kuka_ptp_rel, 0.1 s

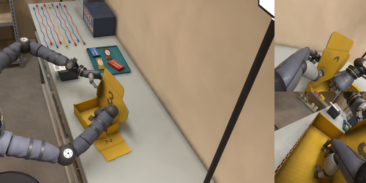R joints 68 19 -56 62 92 -82 -61, 606 -54 4, 1 3 -100, -10 100 3, 34, tips 14 14 110, 15 81 113, 6 44 74, -10 40 66, -21 39 60. L joints 90 49 -99 93 120 -2 34, 653 80 160, 12 -91 -40, -98 -3 -22, 28, tips 14 -32 122, 21 -71 125, 4 -77 124, -13 -77 122, -27 -79 109. Torso joints 613. Base. Camera 215 -1194 1260, 36 68 -64, 92 -39 10

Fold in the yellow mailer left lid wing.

R: GRIP(41.7)
L: PTP_REL {A1 -0.62, A2 -1.18, A3 0.44, A4 -1.59, A5 -0.05, A6 -0.16, A7 0.06}
L: GRIP(29.5)
L: SET_thumb({thumb_x -0.7, thumb_y 3.3, thumb_z 0.8})
L: SET_index({index_x 0.0, index_y -1.2, index_z 0.7})
